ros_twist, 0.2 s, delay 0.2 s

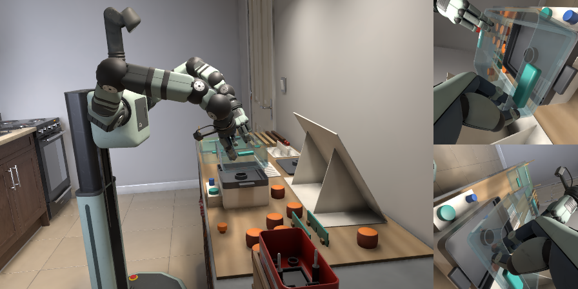R 509 -319 185, 32 7 -95, -17 99 1, 0, tips 13 34 104, 21 44 106, 5 45 105, -9 35 47. L 555 -100 190, 40 8 -91, -15 99 2, 0, tips 13 -33 104, 19 -44 106, 5 -43 105, -8 -36 47. Base. Camera 553 -1310 462, -9 97 -23, 100 8 -6

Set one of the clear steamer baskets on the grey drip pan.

right_twist: {linear: {x: 0.001, y: -0.003, z: -0.005}, angular: {x: 0.00, y: 0.00, z: 0.00}}
right_gripper: {position: 0.000}
right_thumb: {thumb_x: 0.000, thumb_y: 0.000, thumb_z: 0.000}
right_index: {index_x: 0.000, index_y: 0.000, index_z: 0.000}
right_middle: {middle_x: 0.000, middle_y: 0.000, middle_z: 0.000}
right_ring: {ring_x: 0.000, ring_y: 0.000, ring_z: 0.000}
left_twist: {linear: {x: 0.001, y: 0.000, z: -0.006}, angular: {x: 0.00, y: 0.00, z: 0.00}}
left_gripper: {position: 0.000}
left_thumb: {thumb_x: 0.000, thumb_y: 0.000, thumb_z: 0.000}
left_index: {index_x: 0.000, index_y: 0.000, index_z: 0.000}
left_middle: {middle_x: 0.000, middle_y: 0.000, middle_z: 0.000}
left_ring: {ring_x: 0.000, ring_y: 0.000, ring_z: 0.000}
cmd_vel: {linear: {x: 0.000, y: 0.000}, angular: {z: 0.00}}
